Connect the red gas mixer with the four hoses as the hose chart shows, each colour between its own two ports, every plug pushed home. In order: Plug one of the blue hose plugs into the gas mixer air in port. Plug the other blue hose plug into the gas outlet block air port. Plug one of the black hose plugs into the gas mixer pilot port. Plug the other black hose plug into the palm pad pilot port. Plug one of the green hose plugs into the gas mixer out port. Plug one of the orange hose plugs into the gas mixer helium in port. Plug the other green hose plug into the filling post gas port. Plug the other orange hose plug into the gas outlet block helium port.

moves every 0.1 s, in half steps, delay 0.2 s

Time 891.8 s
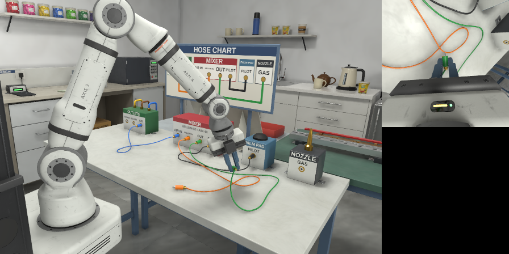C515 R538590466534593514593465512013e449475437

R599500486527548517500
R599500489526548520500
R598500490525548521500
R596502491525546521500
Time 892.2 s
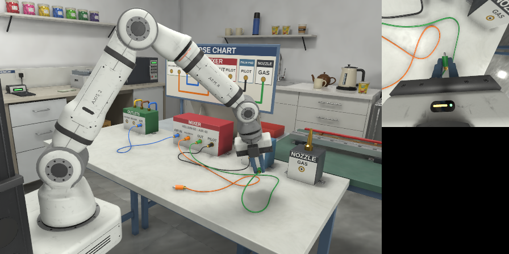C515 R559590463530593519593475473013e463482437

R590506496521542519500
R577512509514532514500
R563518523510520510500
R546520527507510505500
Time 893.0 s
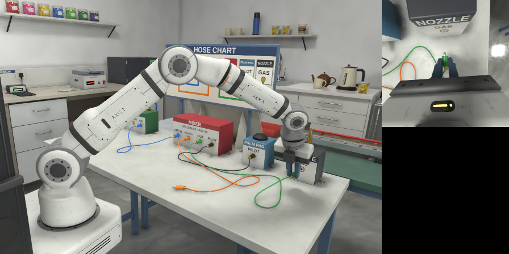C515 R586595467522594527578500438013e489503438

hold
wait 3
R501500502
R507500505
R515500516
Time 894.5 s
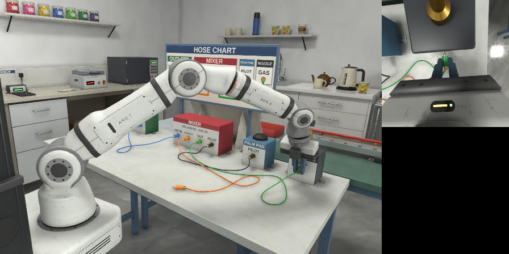C515 R595595476522594526578499437014e494512443

R516500520
R515500519
R511500514
R511500514
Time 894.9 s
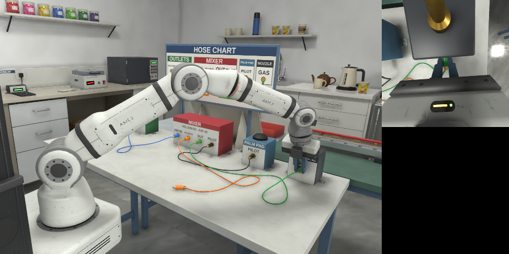C515 R596595478521594526578500437014e496515444

R510500512
R508500509
R504500505
R501500502
R497500497
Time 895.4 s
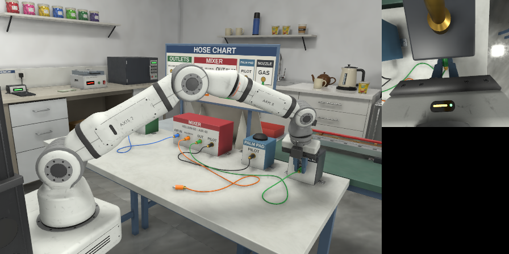C515 R596595478521594526578500437014e496515444

hold
hold
hold
R497500497498500501517
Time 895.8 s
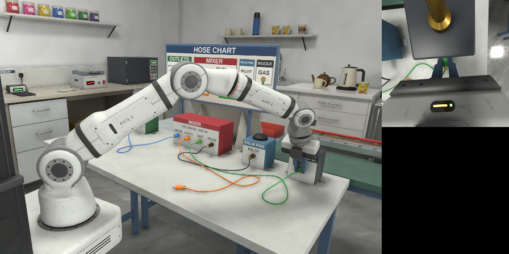C515 R596595478523594527578499437014e495513444

hold
hold
hold
hold
hold
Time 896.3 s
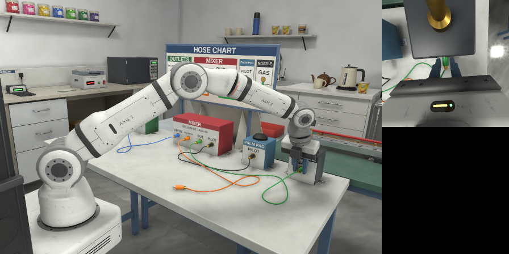C515 R596595477522594526578499437027e496513444

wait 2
R499496498
R499492498
R495482494
R491470492500498500500
R481458487497494497500
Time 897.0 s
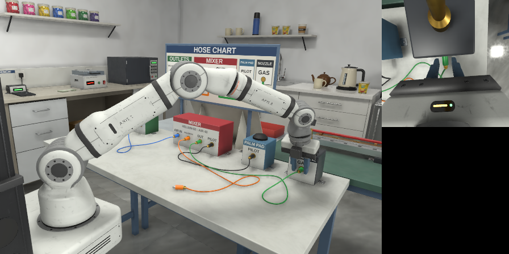C515 R596594477522594526578499437031e495513443

R470456486495488494500
R456466484491476489500
R443478484487466485500
R433490488482458481500
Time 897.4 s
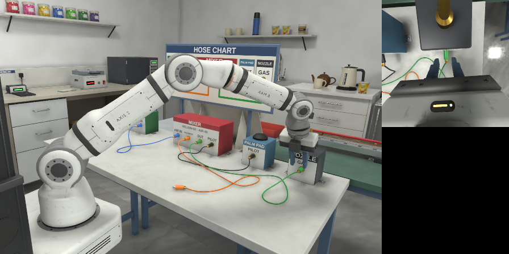C515 R592587475523594526580496441031e491507442

R427496490479454481500
R424502490476450481500
R424504490476450481500
R424502490475450482500
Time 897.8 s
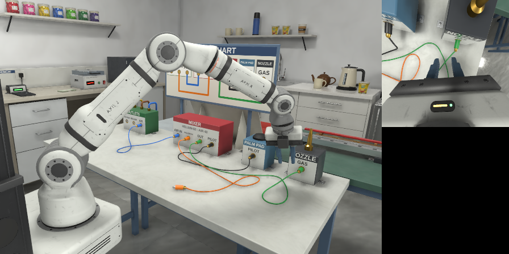C515 R579585472528593522592480466031e479494441

R424500490475450482500
R424502490473450483500
R424502490473452486500
R426502488474452490500
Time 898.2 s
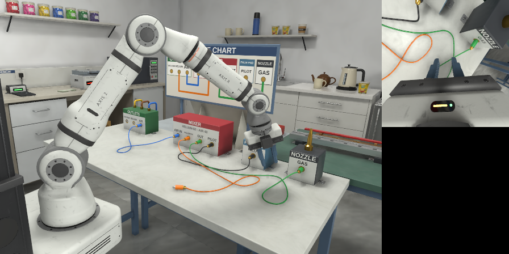C515 R564585470534592517593465505031e466484440

R426502491475452497500
R424504490477452506500
R423504491477452516500
R423504491481452524500
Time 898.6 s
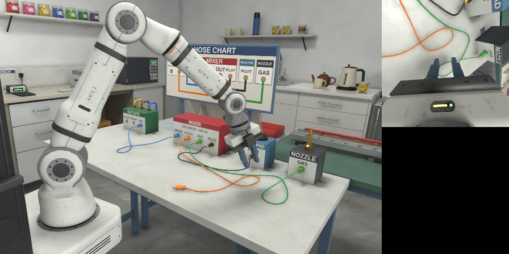C515 R548586468536592513582462542031e454478439

R424504492482450528500
R423504491486450530500
R423504491488450530500
R423502491491452530500
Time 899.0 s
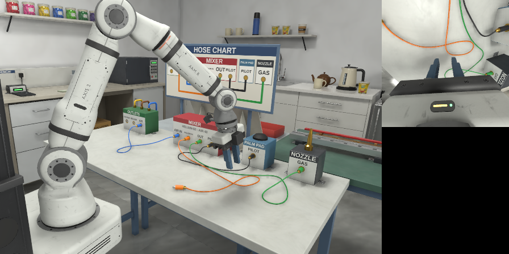C515 R533586466519598508566481573031e449476438

R424502492494450531500
R424502492497450531500
R423502491498450533500
R424504490500452531500
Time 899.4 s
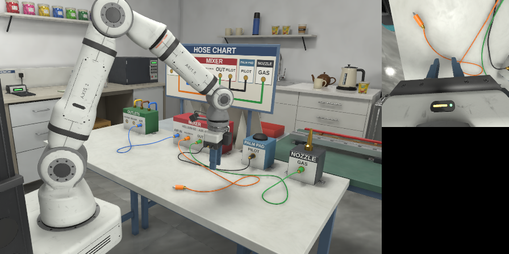C515 R517587464497600504539497592031e447475438

R428508491504456530500
R438516494505466525500
R449528495505476519500
R465534498503486510500
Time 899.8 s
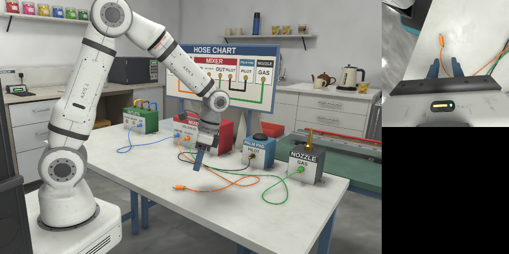C515 R502588462475597499506502600031e447475438

R477532498501492504500
R489520499
R494512499
hold
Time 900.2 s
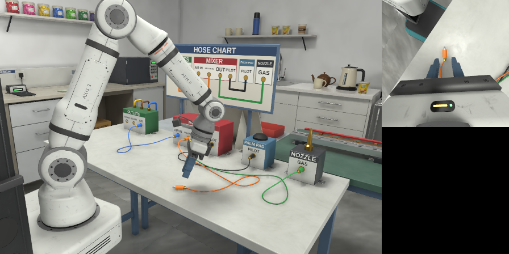C515 R494594462467594498493500600031e449476439

hold
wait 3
R499502498500502500500
R499506498
R496514498501506502500
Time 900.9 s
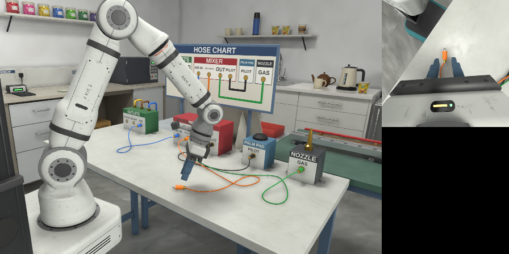C515 R493596461467594498493500600031e450476440

R492524496500508503500
R489532496498508501500
R487534497500506500500
R489530499
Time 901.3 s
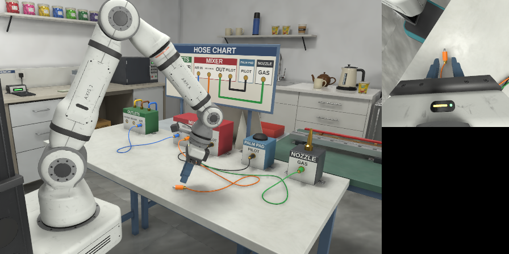C515 R492598461466594499497500600031e451477440

R492522499500502500500
R496514501
hold
R499502498
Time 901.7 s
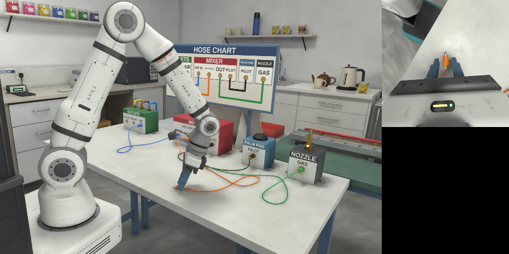C515 R490604461465594500500500600031e454478441

R499500498500500500470
R500500500
hold
hold
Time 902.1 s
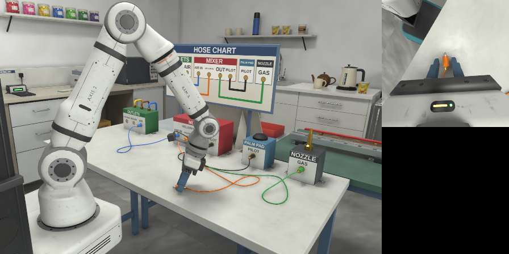C515 R490605461466594500500500600031e454478441

hold
hold
hold
hold
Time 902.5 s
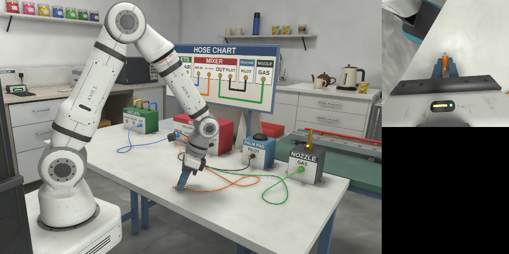C515 R490605461466594500500500600014e455478441

R500498500
R500492500
R497480503500502500500
R493468511499506498500
R483454530497512497500
R471446550496520495500
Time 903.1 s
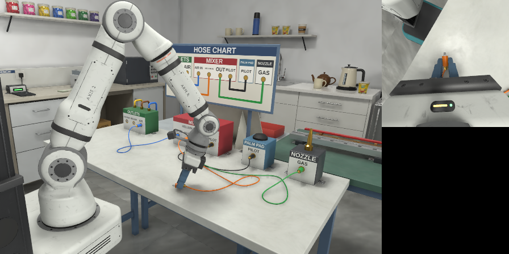C515 R490603461466594500501500600014e453478441

R456448572496530493500
R445458591497540490500
R438474605500546487500
R435484613503550487500
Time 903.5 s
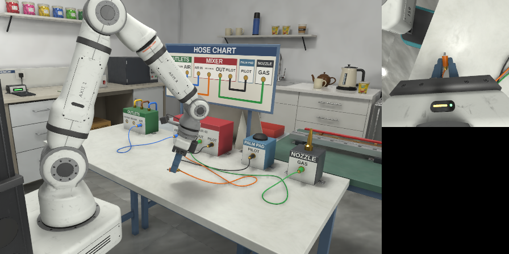C515 R483593472471596503517503598014e442473440

R435494616508552488500
R434498619511552488500
R434500619512552490500
R434498619514554491500
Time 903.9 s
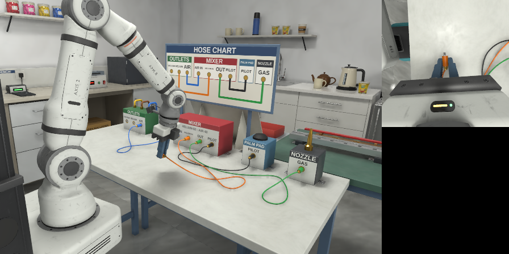C515 R470590495483598513550498587014e430471441

R434500619515554493500
R433500617518552493500
R433500617519550495500
R433498617519550498500
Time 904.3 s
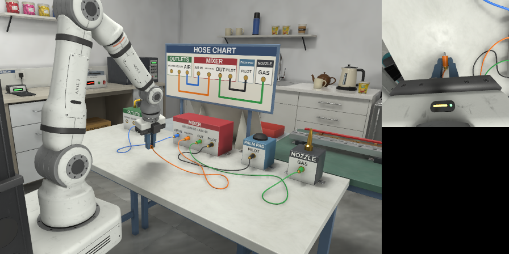C515 R457590519496597525577487562014e425470444

R433498617517550502500
R433500617514550504500
R432500615509550508500
R430500614506550511500
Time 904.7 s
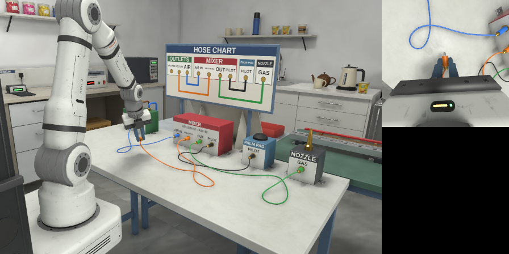C515 R443590542508593535593480530014e421472453

R432502613505548512500
R431502611502548512500
R431502611502548512500
R431500611503548510500
